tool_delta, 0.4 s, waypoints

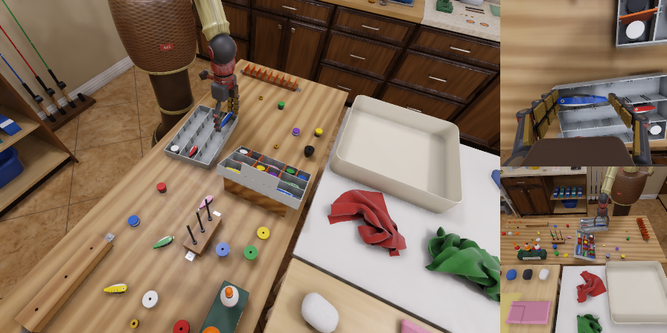R -65 642 691, 0 100 1, -43 0 -90, 103. Base. Camera 707, 4 81 59, 100 -5 0

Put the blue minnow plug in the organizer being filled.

R493509512499500491494
